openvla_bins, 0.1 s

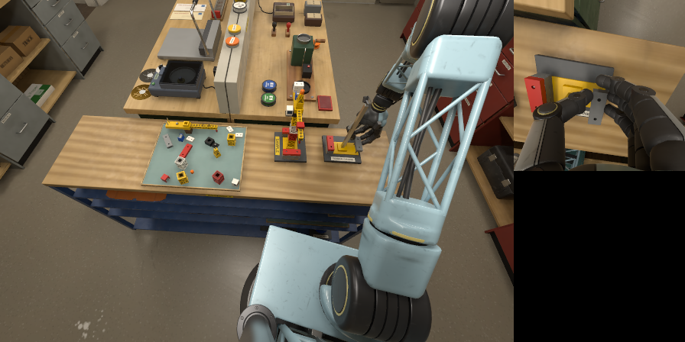R 469 -161 1014, -4 50 86, 100 -2 6, 23, tips 0 -23 175, 30 3 175, 0 23 178, -30 20 178. Base. Camera 1701, 0 -49 -87

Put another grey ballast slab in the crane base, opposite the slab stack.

128 130 131 128 128 128 13 128 128 128 128 128 128 128 128 128 128 128 128 128 128 128
